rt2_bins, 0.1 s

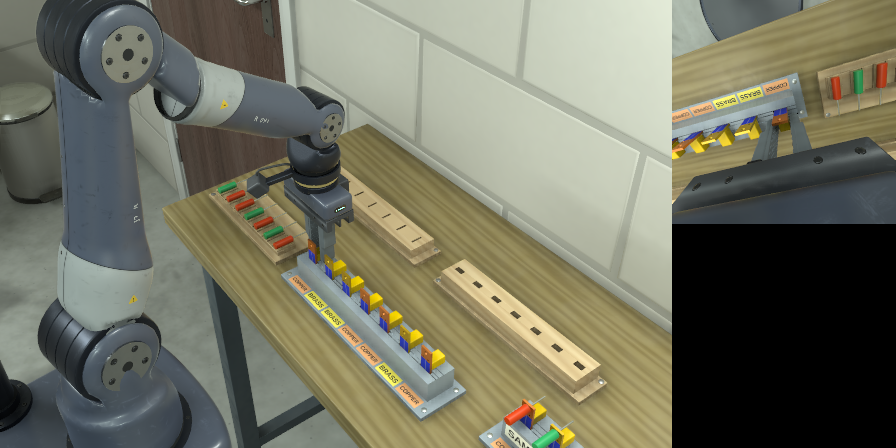R 418 34 59, 0 0 -100, 7 100 0, 20. Base. Camera -112 -703 827, 47 62 -62, 77 -63 -4

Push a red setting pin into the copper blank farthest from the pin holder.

0 128 128 133 128 128 128 209 128 128 128
